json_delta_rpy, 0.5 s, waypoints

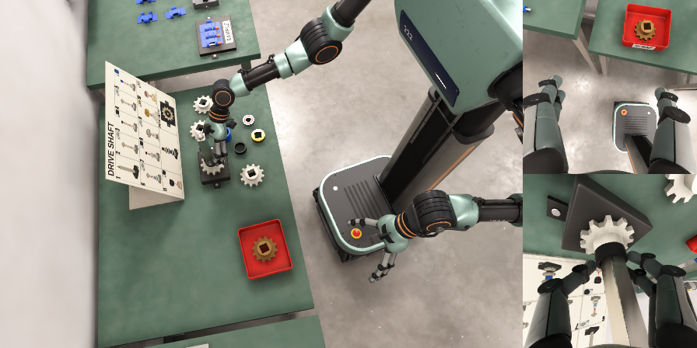R 646 -188 79, 47 38 -80, -44 88 16, 38, tips 0 -28 145, 12 32 147, -12 22 145. L 331 280 203, 50 0 -87, 0 -100 0, 126, tips 0 75 145, 12 -74 147, -12 -74 147. Base. Camera 578 391 1155, -7 -39 -92, -94 32 -7

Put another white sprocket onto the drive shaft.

{"right": {"position": {"x": -50.3, "y": -44.3, "z": 22.6}, "rotation": {"roll": -0.1, "pitch": 0.0, "yaw": -1.0}, "grip": 0.43, "thumb": {"thumb_x": 0.0, "thumb_y": -7.9, "thumb_z": 0.0}, "index": {"index_x": 0.0, "index_y": 3.4, "index_z": -0.5}, "middle": {"middle_x": 0.0, "middle_y": 12.3, "middle_z": 1.2}}, "left": {"position": {"x": -0.5, "y": 0.2, "z": 0.1}}}
